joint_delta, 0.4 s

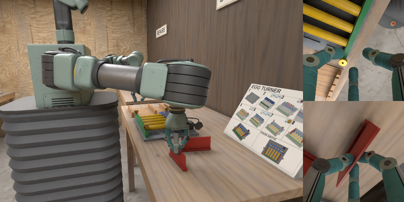R joints 84 43 -99 120 -130 98 45, 412 -178 52, 0 0 -100, -100 -8 0, 8, tips 0 -8 146, 12 8 147, -12 8 147. L joints 95 68 -89 136 -122 114 -96, 338 301 163, 0 0 -100, -60 -80 -1, 35, tips 0 26 147, 22 -13 147, -22 -13 146. Torso joints 409. Base. Camera 170 -808 387, 22 95 -21, 97 -23 -2

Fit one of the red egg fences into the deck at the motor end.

R534502514511528526489492t500514491i495490495m506491495 L500500500500500500500501t500500500i501500500m500500500 B500500500
